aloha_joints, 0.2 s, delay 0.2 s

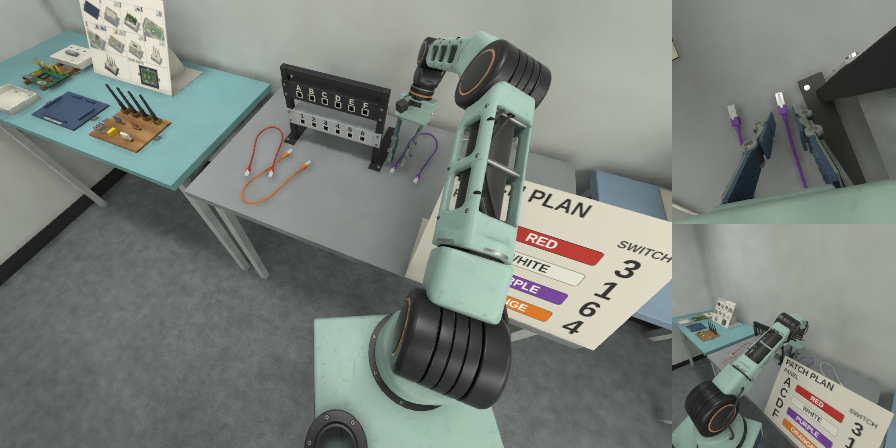R joints 24 65 25 54 -14 82 -151, 599 -97 36, -28 19 -94, 56 83 0, 30. Torso joints 341. Base. Camera -11 131 642, 53 -3 -85, -6 -100 0
[0.416, 1.139, 0.429, 0.937, -0.247, 1.437, -2.632, 0.22, 0.341, 0.000, 0.000, 0.000]

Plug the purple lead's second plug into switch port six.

[0.421, 1.134, 0.429, 0.973, -0.248, 1.408, -2.629, 0.22, 0.341, 0.000, 0.000, 0.000]
